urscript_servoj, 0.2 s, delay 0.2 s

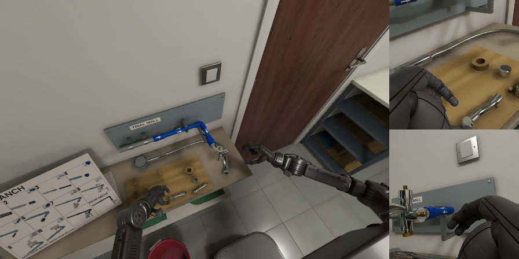R joints 14 45 -40 118 9 -3 81, 481 -53 136, 27 89 -38, 81 1 58, 42, tips 13 12 104, 20 66 105, 5 67 105, -8 34 56, -18 33 50. L joints 14 71 -25 100 101 -47 -2, 473 314 56, -14 -48 -87, -96 27 0, 18, tips 13 -18 105, 13 -61 105, 5 -36 62, -8 -34 55, -17 -33 50. Torso joints 688. Base. Camera 229 274 826, 55 -21 -81, -38 -93 -2
servoj([0.2460, 0.7935, -0.6933, 2.0593, 0.1530, -0.0534, 1.4082]) # right
rq_move(122) # right
set_thumb([0.013, 0.012, 0.104]) # right
set_index([0.020, 0.066, 0.105]) # right
set_middle([0.005, 0.067, 0.105]) # right
set_ring([-0.008, 0.034, 0.056]) # right
set_little([-0.018, 0.033, 0.050]) # right
servoj([0.2376, 1.2395, -0.4312, 1.7516, 1.7666, -0.8122, -0.0380]) # left
rq_move(199) # left
set_thumb([0.013, -0.018, 0.105]) # left
set_index([0.013, -0.061, 0.105]) # left
set_middle([0.005, -0.036, 0.062]) # left
set_ring([-0.008, -0.034, 0.055]) # left
set_little([-0.017, -0.033, 0.050]) # left
set_torso([0.688])
set_base([0.000, 0.000, 0.0000])

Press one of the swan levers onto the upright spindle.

servoj([0.2449, 0.7945, -0.6924, 2.0600, 0.1532, -0.0531, 1.4083]) # right
rq_move(121) # right
set_little([-0.017, 0.033, 0.050]) # right
servoj([0.2255, 1.2283, -0.4353, 1.7463, 1.7636, -0.7965, -0.0440]) # left
rq_move(198) # left
set_index([0.013, -0.061, 0.106]) # left
set_little([-0.018, -0.033, 0.050]) # left
